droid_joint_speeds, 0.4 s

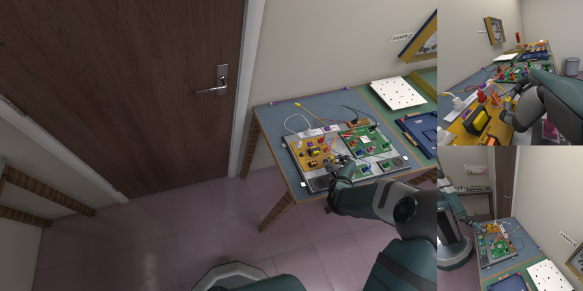R joints -49 55 107 -48 63, 465 518 27, 0 82 -58, 99 6 9, 3, tips 19 34 107, 19 58 108, 6 45 63. Torso joints 640. Base. Head 77 58. Camera -46 239 743, 12 51 -85, 98 -22 0

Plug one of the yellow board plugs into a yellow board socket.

[0.00, 0.04, -0.02, -0.02, 0.00, 1.00, 0.000, 0.000, 0.000, 0.000, 0.000, 0.000, 0.000, 0.000, 0.000, 0.000, 0.000, 0.000, 0.000, 0.00, 0.00]
